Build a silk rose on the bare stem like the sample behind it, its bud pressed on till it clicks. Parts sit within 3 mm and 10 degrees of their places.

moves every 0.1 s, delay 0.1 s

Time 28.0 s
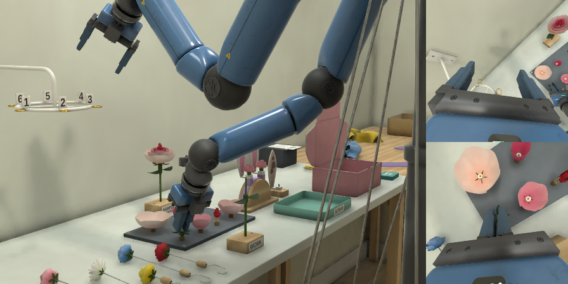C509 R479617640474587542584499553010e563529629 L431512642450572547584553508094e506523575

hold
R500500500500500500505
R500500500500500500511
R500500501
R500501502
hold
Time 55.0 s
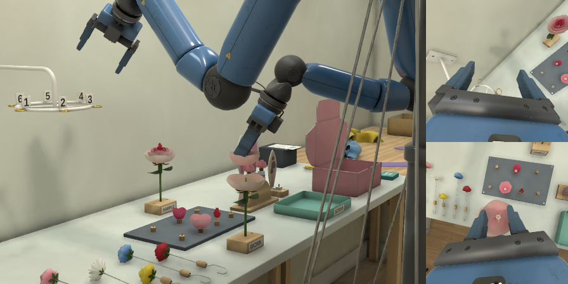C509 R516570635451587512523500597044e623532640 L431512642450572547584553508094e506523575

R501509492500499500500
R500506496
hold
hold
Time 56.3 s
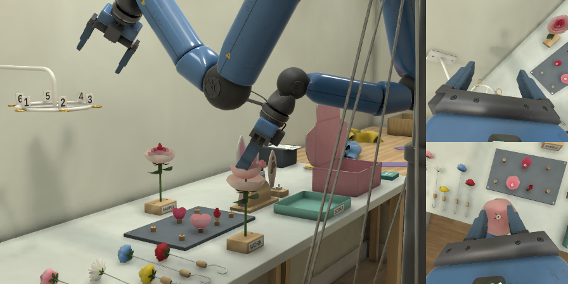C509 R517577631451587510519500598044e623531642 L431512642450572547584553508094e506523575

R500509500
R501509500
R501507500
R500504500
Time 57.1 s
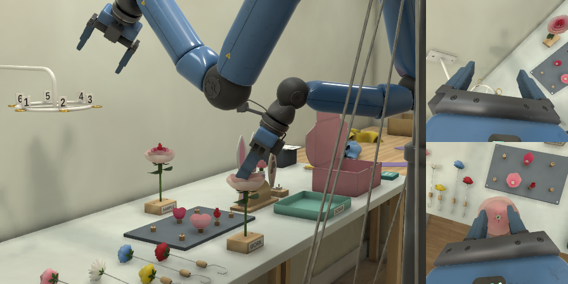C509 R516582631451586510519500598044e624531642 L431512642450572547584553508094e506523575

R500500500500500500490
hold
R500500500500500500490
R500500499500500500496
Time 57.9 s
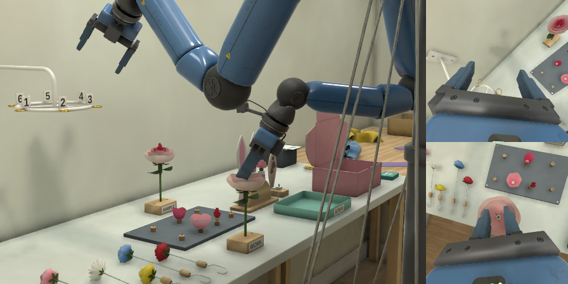C509 R516582631451587510519500598030e623531642 L431512642450572547584553508094e506523575

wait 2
R500491500
R500484501500500499480
R496484505499501498500
R490488510499503497500
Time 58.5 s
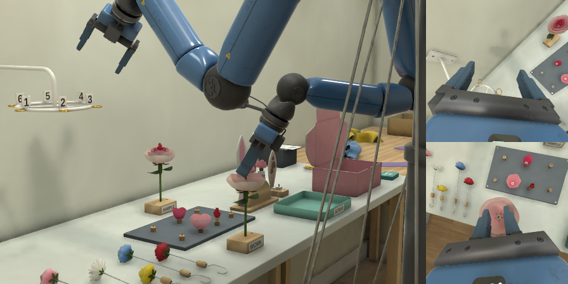C509 R516579631451587510519500598030e623531642 L431512642450572547584553508094e506523575

R480497520499507494500
R472508530498509490500
R469519532497509490500
R471528529498508492500
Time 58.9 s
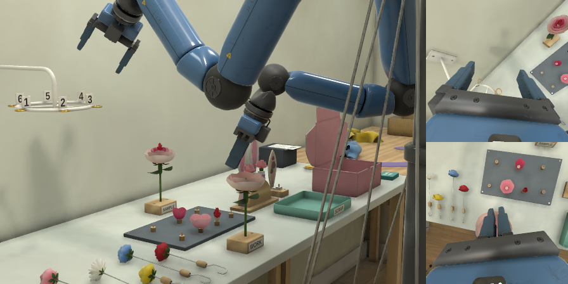C509 R508578640461591511528500596010e611534637 L431512642450572547584553508094e506523575

R476534524499507494500
R482535519499506496500
R488529512
R493520506500501500500
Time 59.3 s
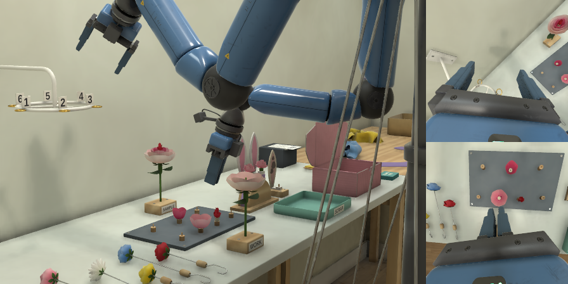C509 R497592651471595512538500592010e594535637 L431512642450572547584553508094e506523575

R496511503
R498506501
hold
R500501500
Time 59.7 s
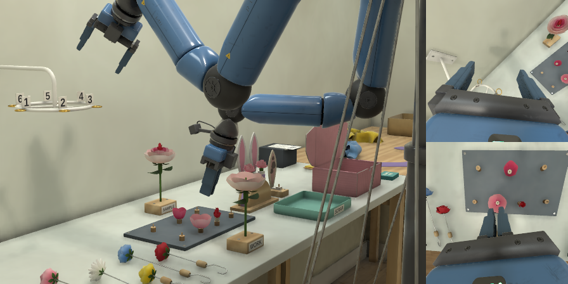C509 R495598653472595512539500592010e591535637 L431512642450572547584553508094e506523575

hold
hold
hold
R499504500
R498510500
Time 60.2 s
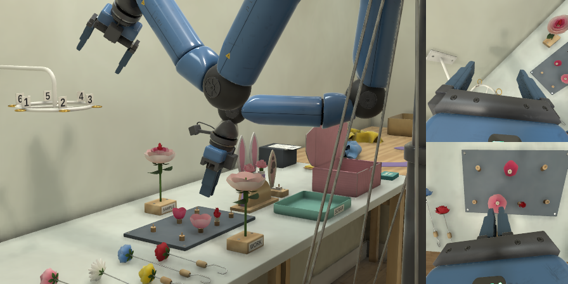C509 R495598653472595512539500592010e591535637 L431512642450572547584553508094e506523575

R496516501
R494520502
R493522503
R493523503
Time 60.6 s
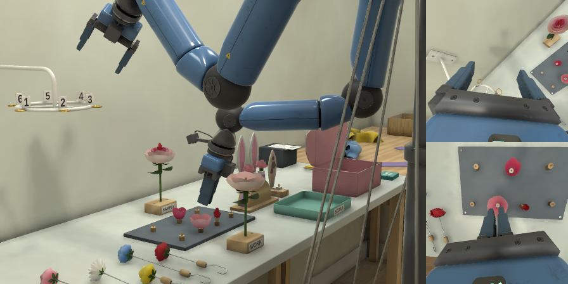C509 R493605654472595512539500592010e588535637 L431512642450572547584553508094e506523575

R495518502
R497512502
R498508501
R498505500500500500514
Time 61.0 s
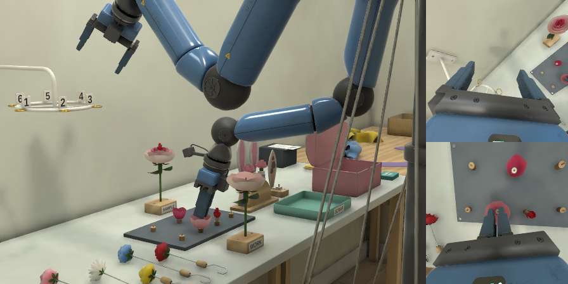C509 R491614655472595512539500592010e583534638 L431512642450572547584553508094e506523575

R499502500
hold
R500500500
hold
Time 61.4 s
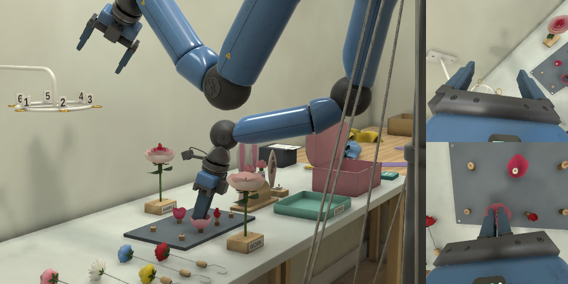C509 R490615655472595512539500592010e582534638 L431512642450572547584553508094e506523575

hold
hold
hold
R500498500
R500496500
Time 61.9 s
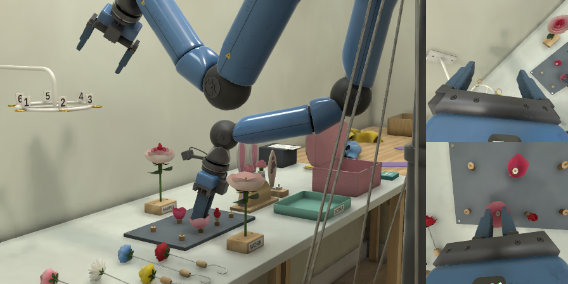C509 R490615655472595512539500592022e582534638 L431512642450572547584553508094e506523575

R500493500
R500488500
R501483499
R502477498
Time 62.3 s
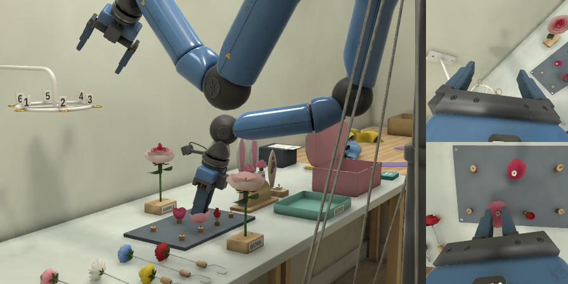C509 R490611655472595512539500592022e583534638 L431512642450572547584553508094e506523575

R505467495500501500500
R509458492500502500500
R513454490500502500500
R514452489500502500500
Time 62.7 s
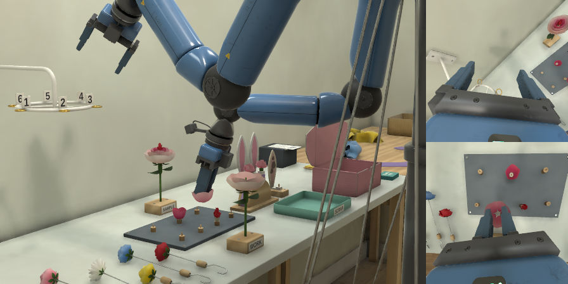C509 R493595652472595513541500591022e588535637 L431512642450572547584553508094e506523575

R516453486500502500500
R520457483500502499500
R526466478500500499500
R532475473500497500500
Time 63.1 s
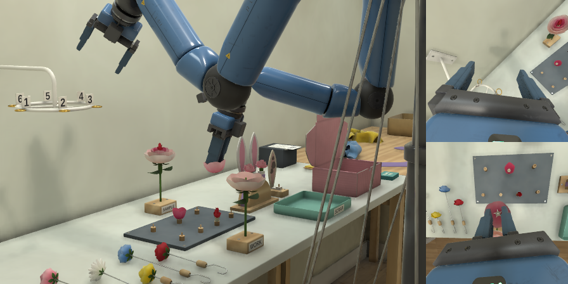C509 R501575645472595513543500590022e595535636 L431512642450572547584553508094e506523575

R534488471500496500500
R532499472500497499500
R524507480500498499500
R514510488
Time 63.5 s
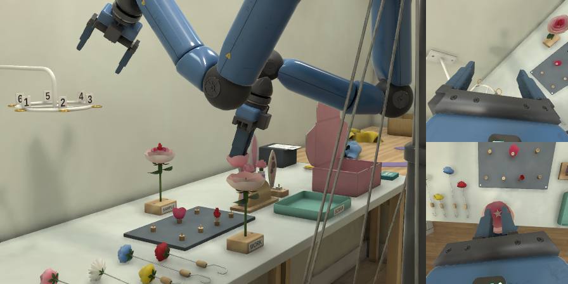C509 R515571633472595512539500592022e607535638 L431512642450572547584553508094e506523575

R506510494
R502507498
hold
hold
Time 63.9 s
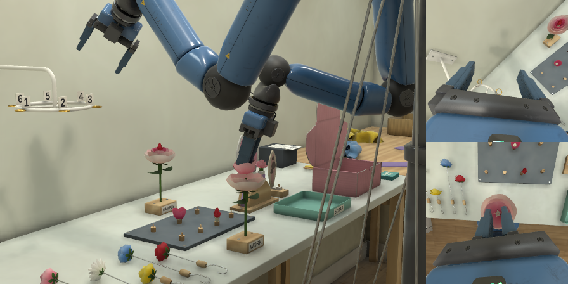C509 R517575631472595512539500592022e611534639 L431512642450572547584553508094e506523575

hold
hold
R500502499500496501500
R500504499500494501500
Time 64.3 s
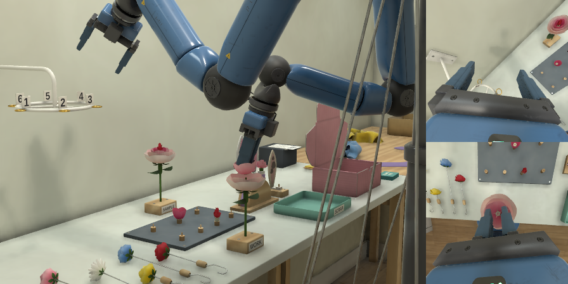C509 R518575631471595512538500593022e611534639 L431512642450572547584553508094e506523575

R500505500500496500500
R500504500
R500504500
R500506500
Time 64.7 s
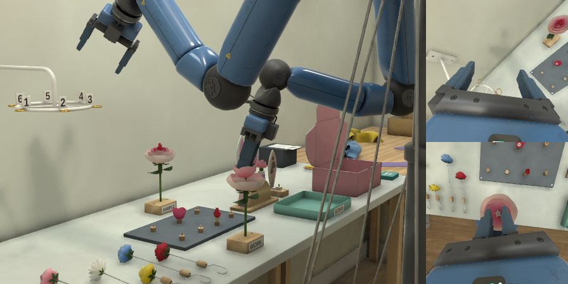C509 R518577631471595510533500594022e612534639 L431512642450572547584553508094e506523575

R500508499
R500508499
R500509499
R500506499
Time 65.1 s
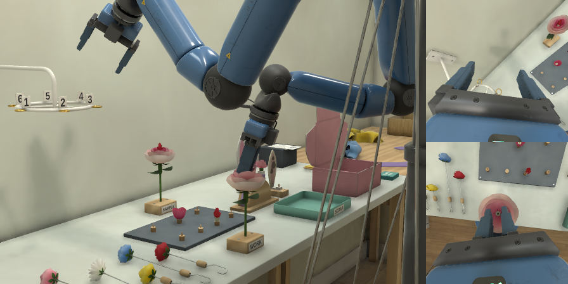C509 R518580631470595511533500594022e613534639 L431512642450572547584553508094e506523575

R500504499
R500504499
hold
hold
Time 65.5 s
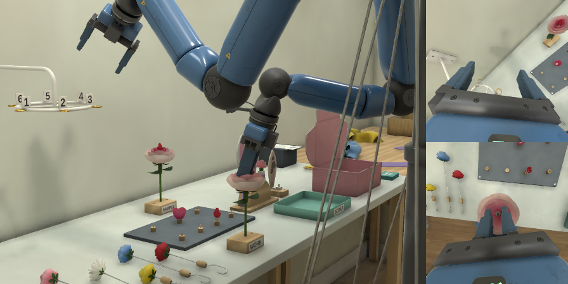C509 R518582631471595511533500594022e613534639 L431512642450572547584553508094e506523575

hold
R500501499499500500490
R500501499499500500490
R500501499499500500490
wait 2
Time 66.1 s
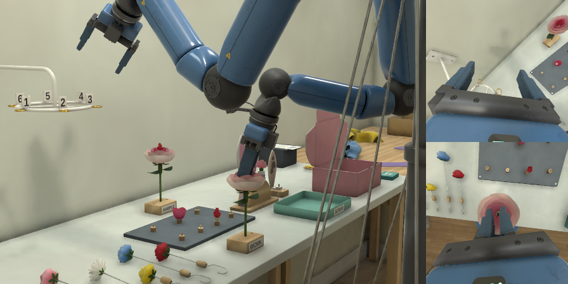C509 R518582631471595510533500594012e613534639 L431512642450572547584553508094e506523575

hold
hold
hold
R500499500500500500503
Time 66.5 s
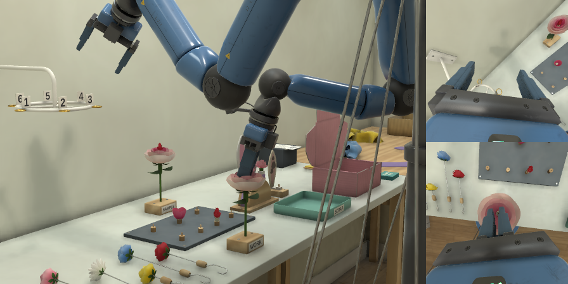C509 R517582630471595510533501594012e613534639 L431512642450572547584553508094e506523575

hold
R500500500500500500495
hold
hold
